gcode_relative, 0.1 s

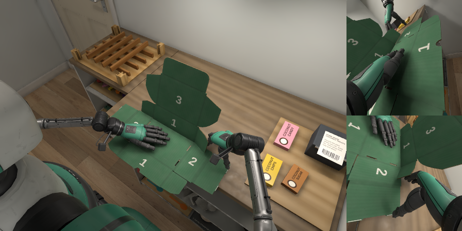R 499 -205 888, 0 -6 -100, 43 90 -5, 96, tips 15 -12 123, 21 105 124, 4 106 125, -13 107 122, -28 105 102. L 390 73 821, 16 -22 -96, -54 80 -27, 30, tips 55 -104 74, 27 -143 97, 5 -154 101, -17 -144 98, -39 -123 85. Base. Camera 104 -331 1610, 48 40 -78, 60 -80 -5

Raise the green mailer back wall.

T1 G91 G1 X-11.8 Y5.6 Z0.1 A0.0 B-0.1 C-2.3 S96.0
T2 G91 G1 X0.0 Y0.0 Z0.0 A0.0 B0.0 C0.0 S14.7
